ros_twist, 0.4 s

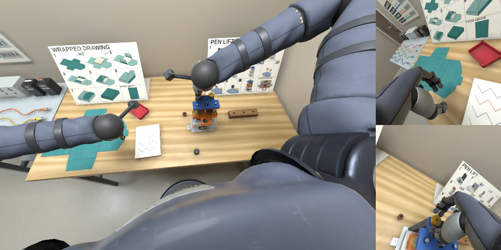R 459 -207 212, 2 -2 -100, 87 -49 3, 30, tips 15 24 124, 23 69 126, 6 69 126, -10 40 66, -21 39 59. L 440 160 131, 0 -1 -100, -80 -60 0, 30, tips 15 -24 124, 24 -70 125, 6 -69 125, -10 -40 67, -21 -39 60. Base. Head -21 61. Camera 111 -23 641, 46 -18 -87, -36 -93 0

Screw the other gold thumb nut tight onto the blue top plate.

right_twist: {linear: {x: -0.001, y: 0.001, z: 0.000}, angular: {x: 0.00, y: 0.00, z: 1.88}}
right_gripper: {position: 0.030}
right_thumb: {thumb_x: 0.000, thumb_y: 0.000, thumb_z: 0.000}
right_index: {index_x: 0.000, index_y: 0.000, index_z: 0.000}
right_middle: {middle_x: 0.000, middle_y: 0.000, middle_z: 0.000}
right_ring: {ring_x: 0.000, ring_y: 0.000, ring_z: 0.000}
right_little: {little_x: 0.000, little_y: 0.000, little_z: 0.000}
left_twist: {linear: {x: 0.000, y: 0.000, z: 0.000}, angular: {x: 0.00, y: 0.00, z: 0.00}}
left_gripper: {position: 0.031}
left_thumb: {thumb_x: 0.000, thumb_y: 0.000, thumb_z: 0.000}
left_index: {index_x: 0.000, index_y: 0.000, index_z: 0.000}
left_middle: {middle_x: 0.000, middle_y: 0.000, middle_z: 0.000}
left_ring: {ring_x: 0.000, ring_y: 0.000, ring_z: 0.000}
left_little: {little_x: 0.000, little_y: 0.000, little_z: 0.000}
cmd_vel: {linear: {x: 0.000, y: 0.000}, angular: {z: 0.000}}
head: {pan: 0.00, tilt: 0.00}
